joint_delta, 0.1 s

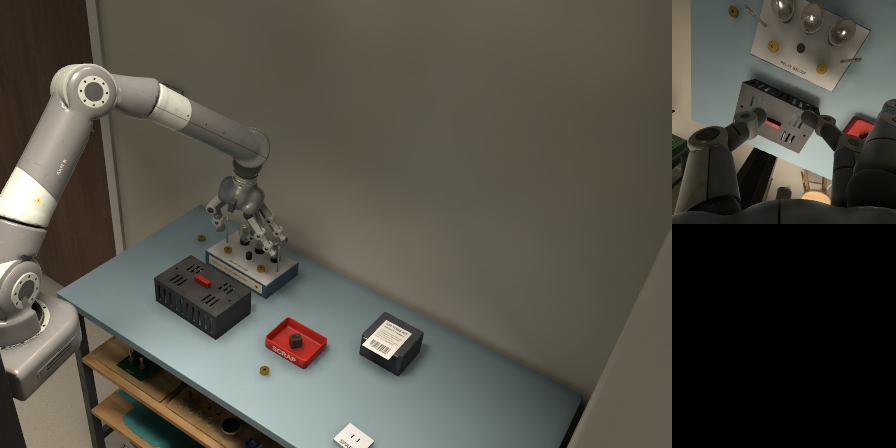R joints -1 40 -36 92 19 73 16, 620 -186 219, 8 20 -98, 9 -98 -19, 47, tips 0 -36 175, 30 125 157, 0 34 178, -30 122 159. Torso joints 874. Base. Camera -629 -861 1272, 77 25 -58, 37 -93 9

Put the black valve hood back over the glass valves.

R489452542580459401332501t500500500i500500500m500500500r500503497 B500500500
